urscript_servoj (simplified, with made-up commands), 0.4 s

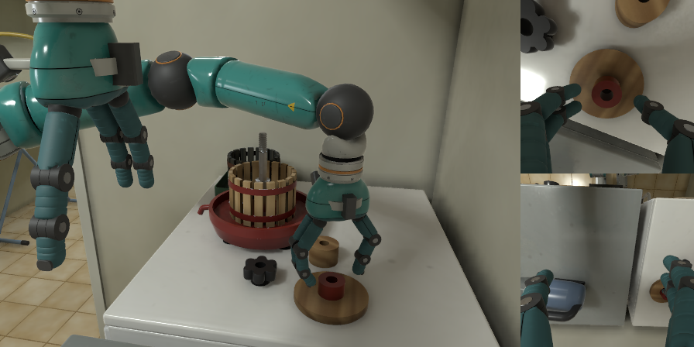R joints 147 56 -82 97 124 -98 -16, 435 -62 251, 0 0 -100, 0 100 0, 126, tips 0 -75 146, 12 74 147, -12 74 147. L joints 126 44 -98 54 -68 84 52, 659 155 57, 0 0 -100, 95 32 0, 62, tips 0 41 145, 12 -39 147, -12 -39 147. Torso joints 384. Base. Camera 605 -362 394, -10 93 -34, 99 10 0
right: servoj([2.5650, 0.9818, -1.4356, 1.6862, 2.1689, -1.7132, -0.2723])
right: rq_move(0)
right: set_thumb([0.000, -0.075, 0.146])
right: set_index([0.012, 0.074, 0.147])
right: set_middle([-0.012, 0.074, 0.147])
left: servoj([2.1949, 0.7685, -1.7111, 0.9354, -1.1829, 1.4710, 0.9110])
left: rq_move(129)
left: set_thumb([0.000, 0.041, 0.145])
left: set_index([0.012, -0.039, 0.147])
left: set_middle([-0.012, -0.039, 0.147])
set_torso([0.384])
set_base([0.000, 0.000, 0.0000])

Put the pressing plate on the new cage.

left: servoj([2.1651, 0.7658, -1.7146, 0.9479, -1.1944, 1.4368, 0.9184])
left: rq_move(128)
